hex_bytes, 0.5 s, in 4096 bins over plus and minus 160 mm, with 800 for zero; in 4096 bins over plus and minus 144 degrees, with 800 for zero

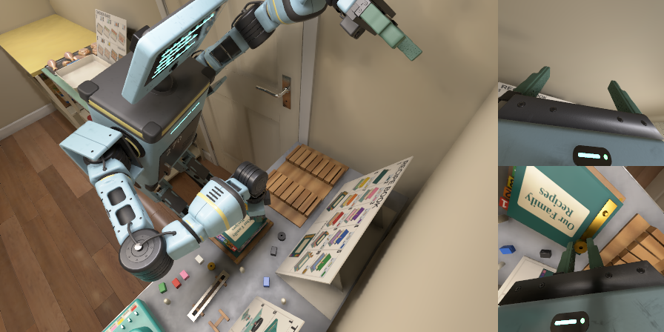R -57 749 408, 1 100 0, -8 0 100, 22. L 231 224 417, 45 34 -83, -63 -54 -56, 110. Base. Camera 811, -9 77 63, 99 12 0

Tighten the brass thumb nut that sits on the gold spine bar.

7FA8078018067FFB61FF1800800800800800800000800800800
